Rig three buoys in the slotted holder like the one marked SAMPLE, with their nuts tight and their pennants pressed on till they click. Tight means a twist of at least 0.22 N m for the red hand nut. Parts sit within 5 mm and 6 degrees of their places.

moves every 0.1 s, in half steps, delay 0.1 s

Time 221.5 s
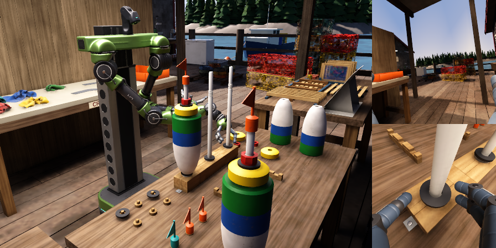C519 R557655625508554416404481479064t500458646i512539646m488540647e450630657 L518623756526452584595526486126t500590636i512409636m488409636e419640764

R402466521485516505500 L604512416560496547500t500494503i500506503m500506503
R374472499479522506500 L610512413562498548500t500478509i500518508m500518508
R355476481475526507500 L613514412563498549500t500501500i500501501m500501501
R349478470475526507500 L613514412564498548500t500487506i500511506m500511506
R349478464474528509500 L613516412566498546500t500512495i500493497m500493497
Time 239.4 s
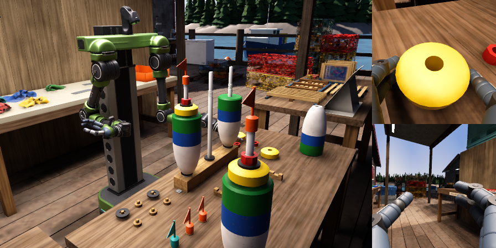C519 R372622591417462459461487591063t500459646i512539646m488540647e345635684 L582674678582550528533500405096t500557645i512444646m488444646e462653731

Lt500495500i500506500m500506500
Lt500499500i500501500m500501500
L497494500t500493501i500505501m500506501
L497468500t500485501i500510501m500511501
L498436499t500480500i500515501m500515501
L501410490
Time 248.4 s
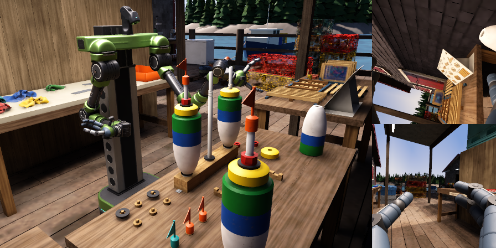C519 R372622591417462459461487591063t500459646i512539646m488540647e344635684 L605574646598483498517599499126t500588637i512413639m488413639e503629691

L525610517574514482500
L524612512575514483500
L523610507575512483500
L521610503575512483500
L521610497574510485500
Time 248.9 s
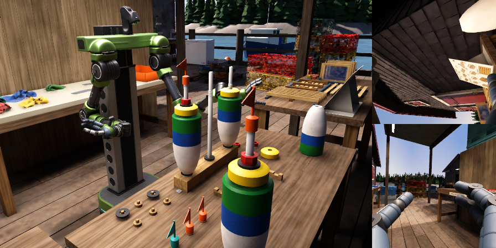C519 R372622591417462459461487591063t500459646i512539646m488540647e344635684 L610599648594477475533579552126t500588637i512413639m488413639e494640703

L521610497576510486500
L521608494576510486500
L521606494576510486500
L521600494571510488500
L518592494564510490500
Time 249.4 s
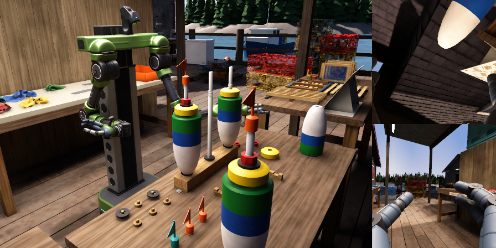C519 R372622591417462459461487591063t500459646i512539646m488540647e344635684 L616624646589488456545533583126t500588637i512413639m488413639e491643708

L514576496555510492500
L510556498542508494500
L504532498525504495500
L500512500
L499502502503500500500
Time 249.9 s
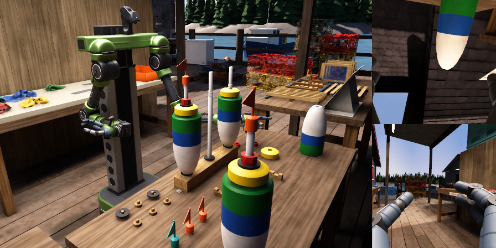C519 R372622591417462459461487591063t500459646i512539646m488540647e344635684 L618639645586500449551500586126t500588637i512413639m488413639e492643709

L499498502
hold
B501501500
B507504500
B518511500
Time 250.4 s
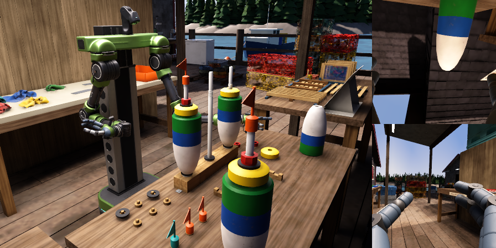C519 R372622591417462459461487591063t500459646i512539646m488540647e346635684 L619639645586500449551500586126t500588637i512413639m488413639e493643709

B531518500
B541525500
B548528500
B551530500
B549529500
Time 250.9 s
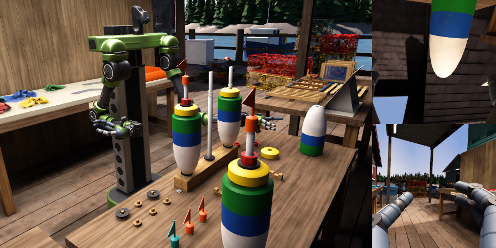C519 R395622588417462459461487591063t500459646i512539646m488540647e371635680 L642639642586500449551500586126t500588637i512413639m488413639e519643705

B543526500
B534520500
B523514500
B511506500
hold
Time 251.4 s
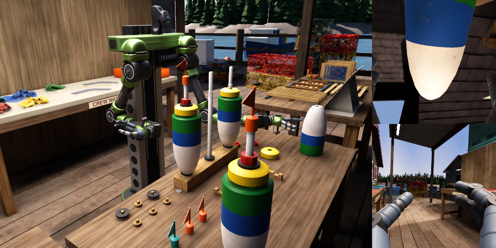C519 R418621585417461460461487591063t500459646i512539646m488540647e390635678 L664639639586500449551500586126t500588637i512413639m488413639e537643703

hold
hold
hold
hold
hold
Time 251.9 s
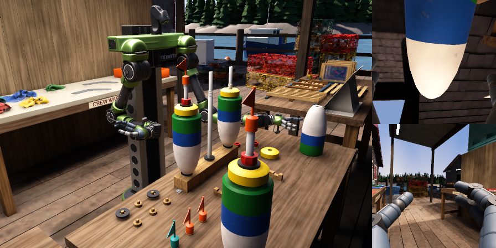C519 R417622584417462459461487591063t500459646i512539646m488540647e390635678 L663639639586500449551500586126t500588637i512413639m488413639e537643703

hold
hold
hold
hold
L518508492
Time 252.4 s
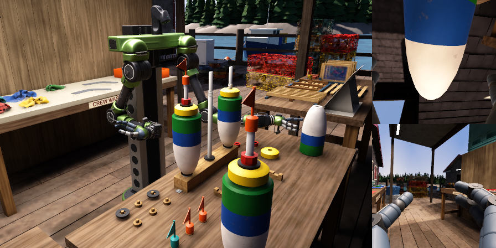C519 R417622584417462459461487591063t500459646i512539646m488540647e390635678 L664639639586500449551500586126t500588637i512413639m488413639e537643703

L537518485t500496503i500505503m500504503
L555530473t500495503m500505503
L563536467t500495503i500505503m500505503
L563536464t500495503i500505503m500505503
L557532467i500504503m500504503
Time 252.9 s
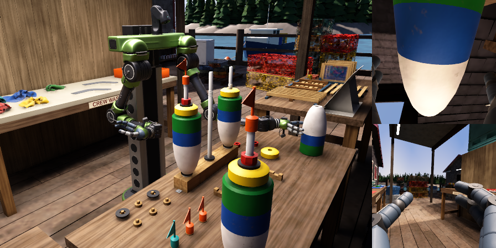C519 R417622584417462459461487591063t500459646i512539646m488540647e390635678 L674645633586500449551500586126t500583640i512418642m488417641e548635696

L543526474t500497502i500504502m500504502
L533520481t500497503i500504503m500504503
L518512489t500496502i500505503m500505503
Lt500495503
Lt500491502i500501500m500506502
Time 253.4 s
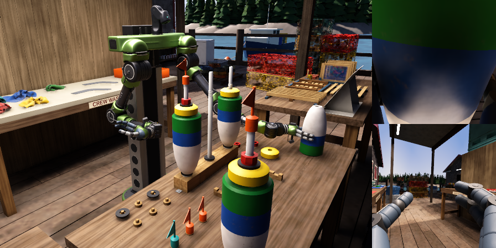C519 R417622584417462459461487591063t500459646i512539646m488540647e390635678 L682650628586500449551500586126t500578644i512423645m488423645e558625689

Lt500492504i500505502
Lt500481506i500514505m500513504
Lt500472507i500525507m500521506
Lt500469506i500526506m500523506
L499482502t500470506i500524506
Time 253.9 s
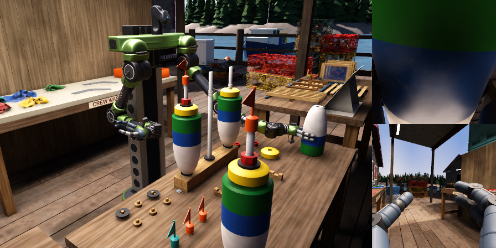C519 R417622584417462459461487591063t500459646i512539646m488540647e390635678 L682650628586500449551500586126t500572646i512428647m488429647e558625689

L500450503
L491420498492500501500i500520505
L472406486476498506500
L447400473460498513500
L426392460445500521500
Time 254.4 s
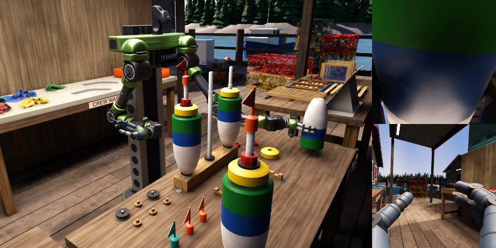C519 R417622585417462460461487591063t500459646i512539646m488540647e390635678 L679635626586497450550512586125t500572646i512429647m488430647e552630691

L413386454435502526500
L406380453431504531500
L403378456430508535500
L401376459432512536500
L399376463433514537500
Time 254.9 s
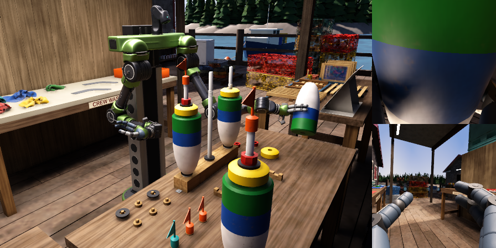C519 R417622584417462459461487591063t500459646i512539646m488540647e390635678 L658609616586493449543564563125t500572646i512430647m488430647e544634688

L400376466436514537500
L403374469438516539500
L401374470438518539500
L402374473439520540500
L400376475439520540500
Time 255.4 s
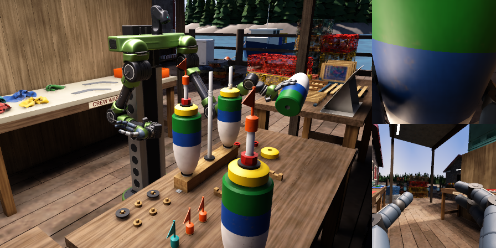C519 R417622584417462459461487591063t500459646i512539646m488540647e390635678 L635582608581491443523596518125t500572646i512430647m488430647e544630682

L401376477442522540500
L399376479442522540500
L399376482443522541500
L397378482445522542500
L394380482448524542500
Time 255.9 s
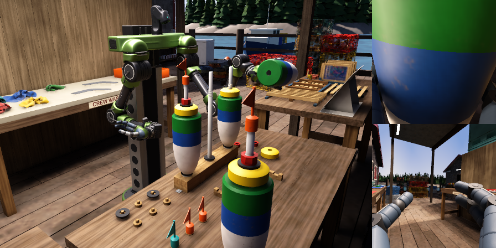C519 R417622584417462459461487591063t500459646i512539646m488540647e390635678 L612554603574488434491596473125t500572646i512430647m488430647e548621674

L391384482451524542500
L385392483451524542500
L378402485452522543500
L370414483456522544500
L362428479459522544500
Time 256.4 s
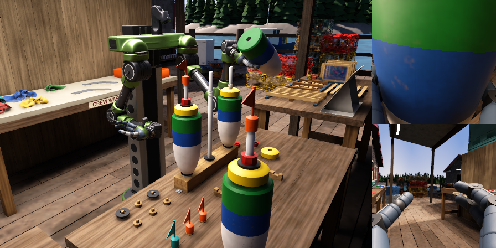C519 R417622584417462459461487591063t500459646i512539646m488540647e390635678 L585531598566485426455571445125t500572646i512430647m488430647e546611663

L358436472464522545500
L357440466468522546500
L360436461474524549500
L364432456478526550500
L372430453484528549500
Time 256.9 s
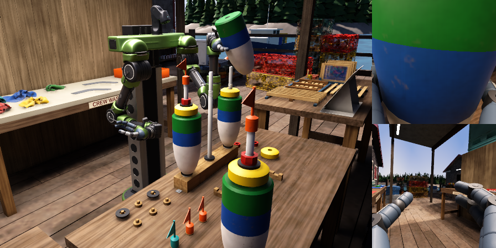C519 R417622584417462459461487591063t500459646i512539646m488540647e390635678 L553517589557489418425533443125t500572646i512430647m488430647e532603650

L382432453487530549500
L398440456490528545500
L417452465493524536500
L443466477496516526500
L469482489497510513500
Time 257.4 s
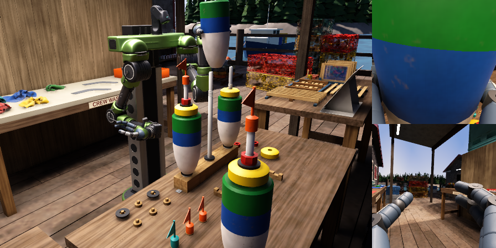C519 R417622584417462459461487591063t500459646i512539646m488540647e390635678 L530505579542500409409502458125t500572646i512430647m488430647e522591642

hold
hold
hold
L500516506500500500500
L499532504
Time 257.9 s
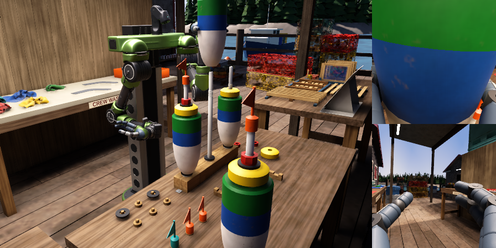C519 R417622584417462459461487591063t500459646i512539646m488540647e390635678 L529505579540500409409500460125t500572646i512430647m488430647e522591642

L499538504
L499532504
L499528504
L499532504
L500546503
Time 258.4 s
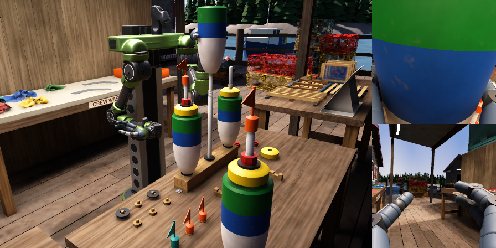C519 R417622584417462459461487591063t500459646i512539646m488540647e390635678 L529514579540500409409500460125t500572646i512430647m488430647e521599645

L500564503t500472506i500521506
L500584503
L499600504
L499610504
L499614504
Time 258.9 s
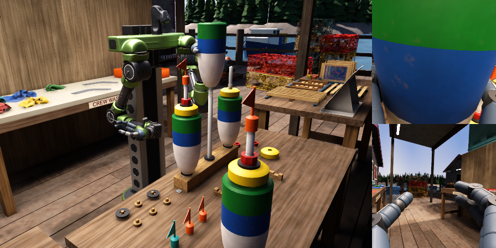C519 R417622584417462459461487591063t500459646i512539646m488540647e390635678 L529533579540500409409500460125t500572646i512429647m488430647e518617656

L500616503
L499616504
L500616503
L499616504
L500616503
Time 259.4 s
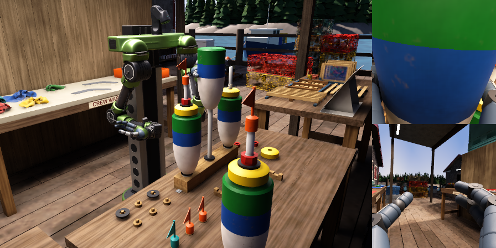C519 R417622584417462459461487591063t500459646i512539646m488540647e390635678 L529560579540500409409500460125t500572646i512429647m488430647e514637676

L499616504
L499616504
L499616504
L500616503
L500616503
